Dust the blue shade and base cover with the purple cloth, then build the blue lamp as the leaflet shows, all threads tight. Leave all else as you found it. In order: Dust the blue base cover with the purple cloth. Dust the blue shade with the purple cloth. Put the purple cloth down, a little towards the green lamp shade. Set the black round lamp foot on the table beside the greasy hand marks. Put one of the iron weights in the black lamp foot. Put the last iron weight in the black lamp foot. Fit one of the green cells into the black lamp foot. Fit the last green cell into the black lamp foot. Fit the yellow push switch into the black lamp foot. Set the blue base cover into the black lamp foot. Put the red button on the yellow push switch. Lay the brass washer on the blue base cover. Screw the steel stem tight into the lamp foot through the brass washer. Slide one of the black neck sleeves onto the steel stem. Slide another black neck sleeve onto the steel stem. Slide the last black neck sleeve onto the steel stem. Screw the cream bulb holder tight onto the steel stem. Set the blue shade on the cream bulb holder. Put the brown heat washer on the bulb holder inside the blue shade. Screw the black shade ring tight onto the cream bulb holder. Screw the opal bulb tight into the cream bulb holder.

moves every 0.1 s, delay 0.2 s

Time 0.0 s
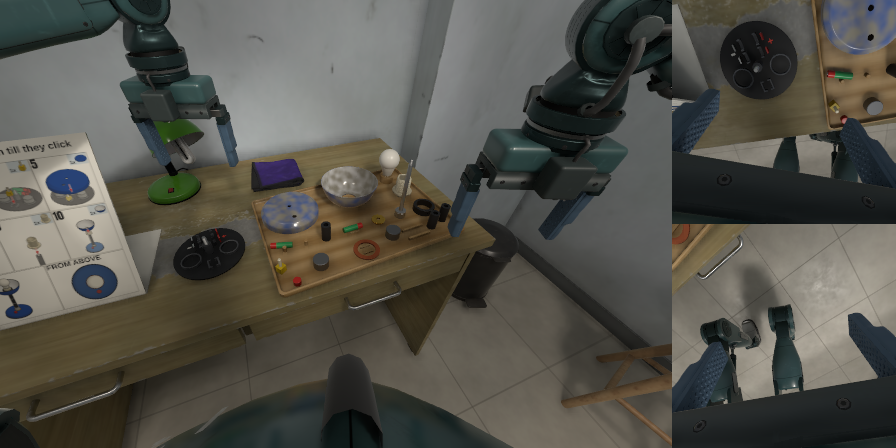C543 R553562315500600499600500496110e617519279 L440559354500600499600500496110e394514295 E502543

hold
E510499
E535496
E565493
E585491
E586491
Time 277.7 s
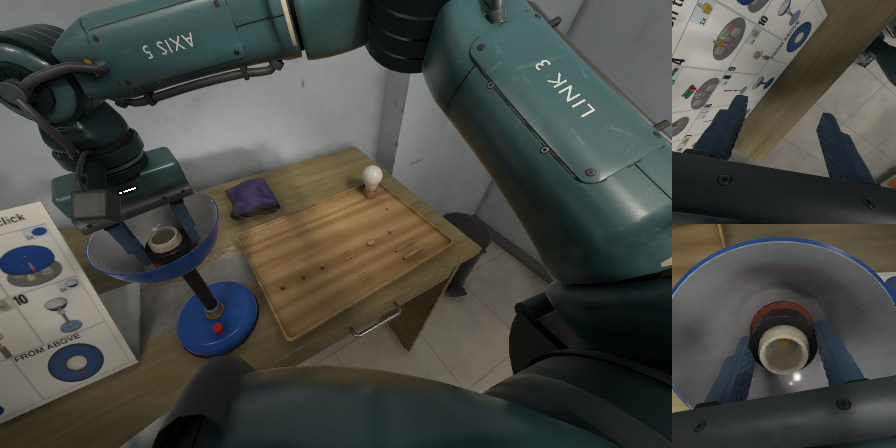C545 R441573312500600500417500445052e515505319 L383556282500600500580500440064e367528213 E478545

R500501499501556500500
R500501499500556500500
R500501499500556500500
R500501499500556500500
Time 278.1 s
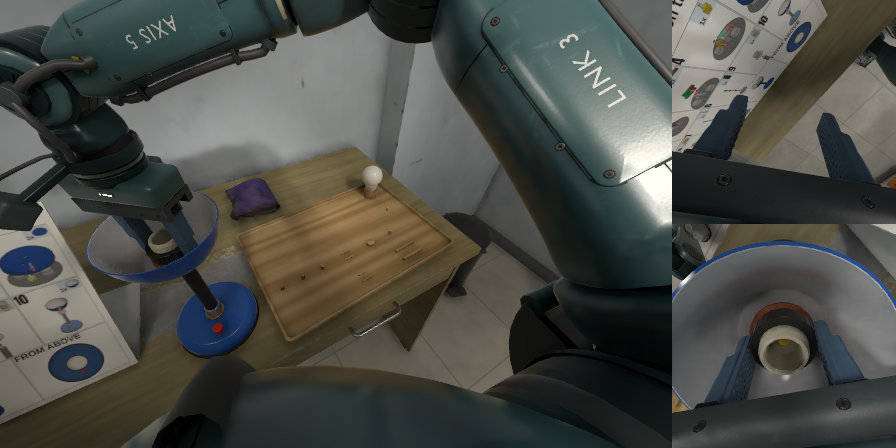C545 R441573312500600500404500527052e513498314 L383556282500600500580500440064e367529213 E478545

R500501500500553501512
R500501500500532501500
R500501500500510500500
hold
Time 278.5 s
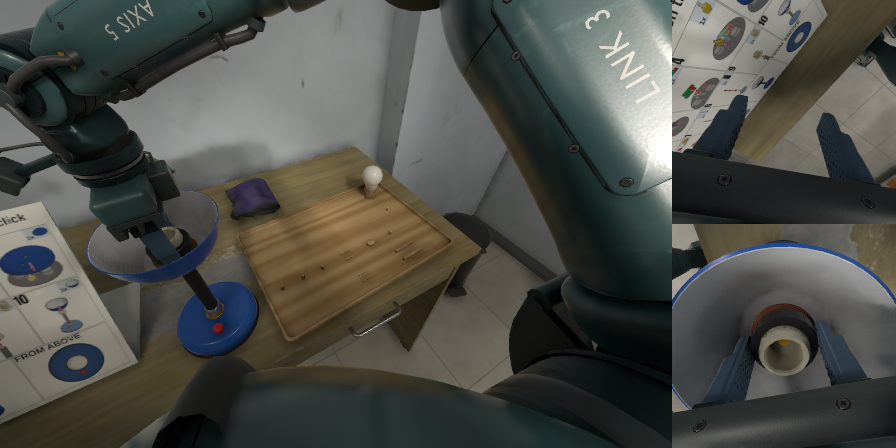C545 R441573312500600500452500587059e512493308 L383556282500600500580500440064e367529213 E478545

R499499500
hold
hold
hold
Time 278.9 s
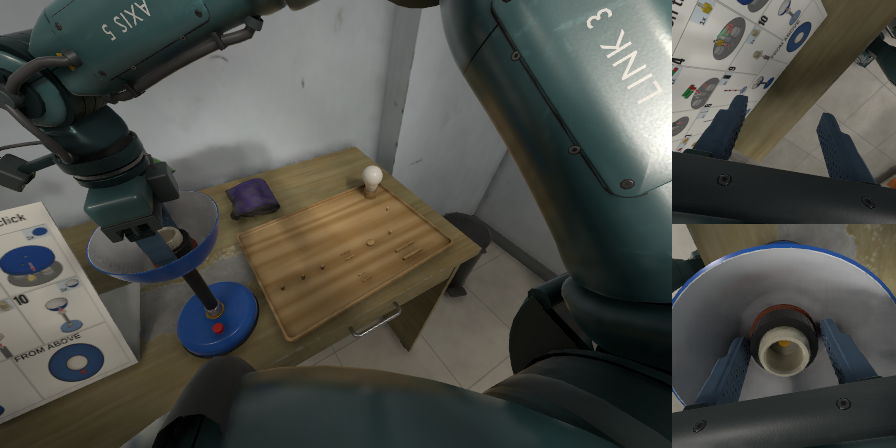C545 R441573312500600500455500589064e511493307 L383556282500600500580500440064e367529213 E478545

R500500500500476500500
R500500500500452500500
R501500501500445500500
R501500500500444500500
R500500500500445500500e503511510
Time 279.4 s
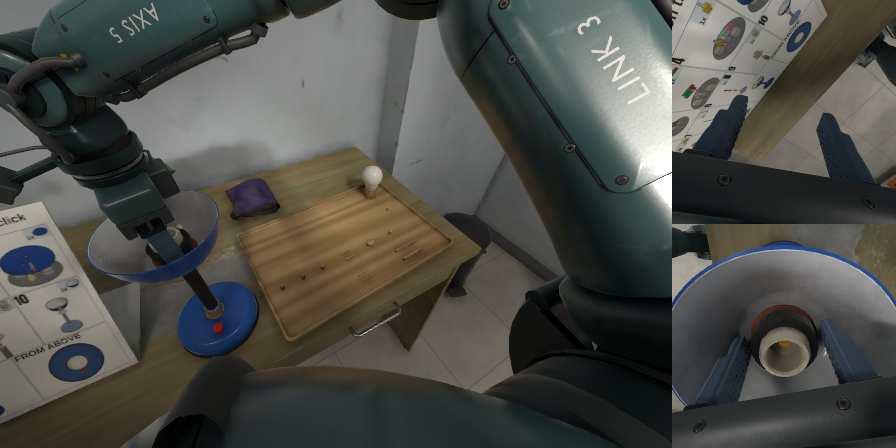C545 R441573312500600500426500567064e512495311 L383556282500600500580500440064e367529213 E478545

R500501500500445499500
R500500500500444499500
R500500501500443500500
R500500500500443500500
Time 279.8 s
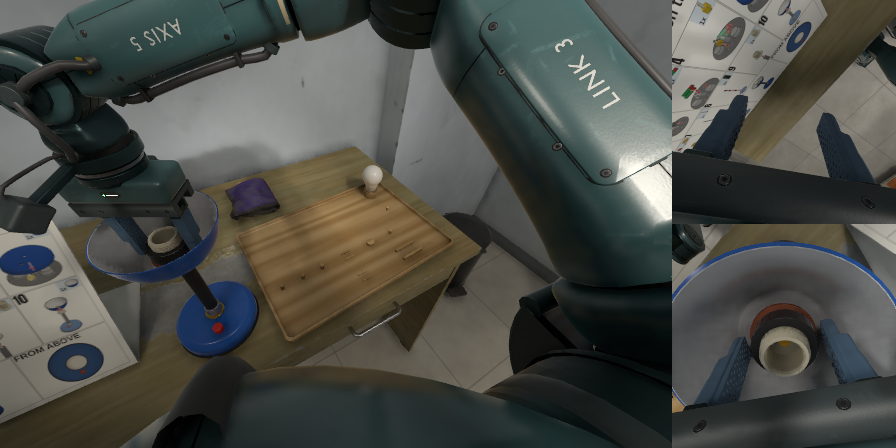C545 R441573312500600500401500489064e514500316 L383555282500600500580500440064e367528213 E478545

R500500500500444500500
R500500500501444500500
R500500500501444500500e501508505
R500500500500444499500
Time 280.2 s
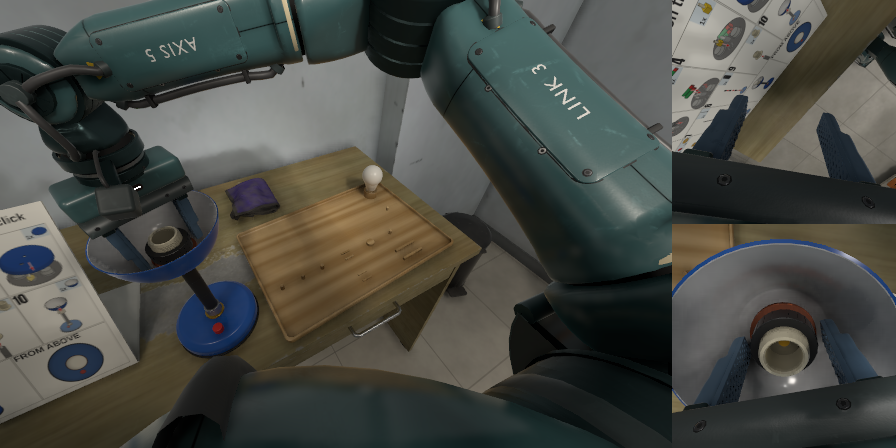C545 R441573312500600500444500417064e515507320 L383555282500600500580500440064e367528213 E478545

R500500500500444499500
R500501500500444500500
R500500500500444500500
R501500500500444499500
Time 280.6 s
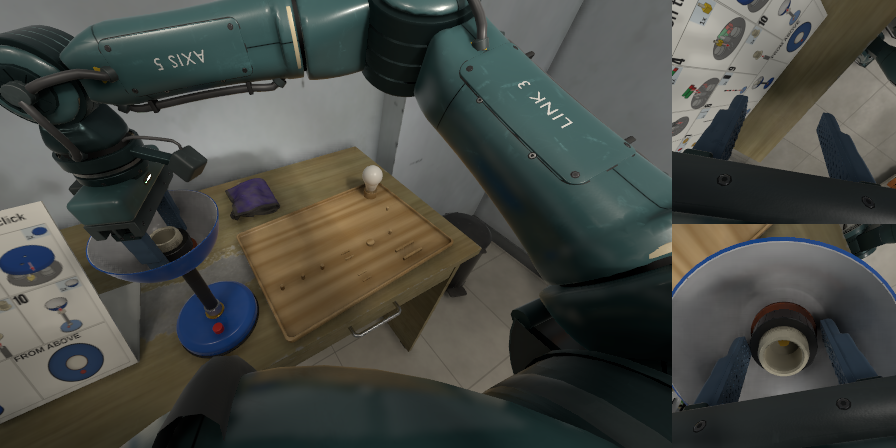C545 R441573312500600500526500404064e515511323 L383555282500600500580500440064e367528213 E478545

R500500500500444499500
R500500500500444500500e500505502
R500500500500444500500
R500500500501444499500
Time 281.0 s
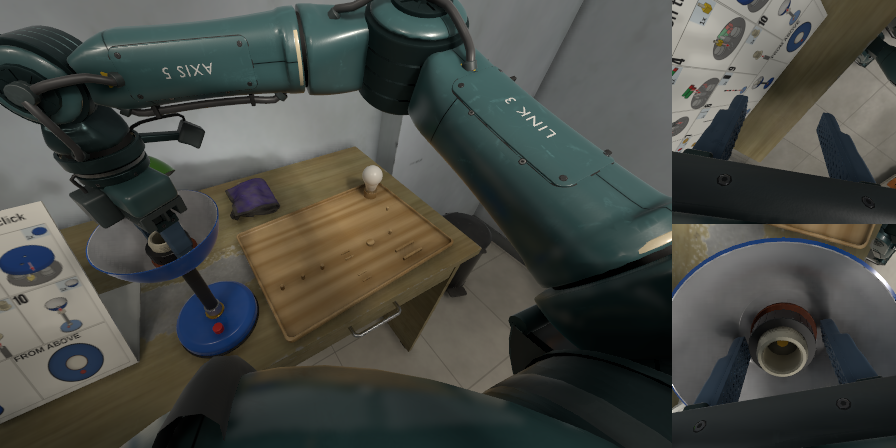C545 R441573312500600500590500457064e515516325 L383555282500600500580500440064e367528213 E478545

R500501500501444499500
R500500500500444500500
R500500500500444500500
R500500500500445499500
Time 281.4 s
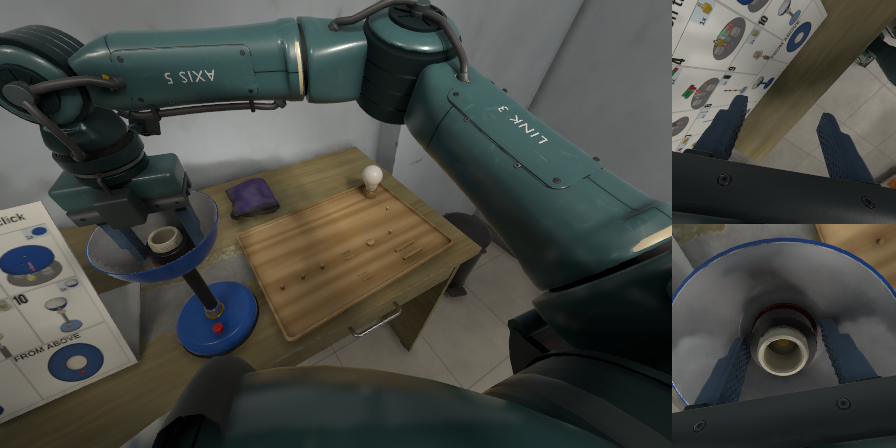C545 R441573312500600501591500541064e515519326 L383555282500600500580500440064e367528213 E478545

R500500500500448499500
R500500500500467500500
R500500500500489500460
R500500500500499500460
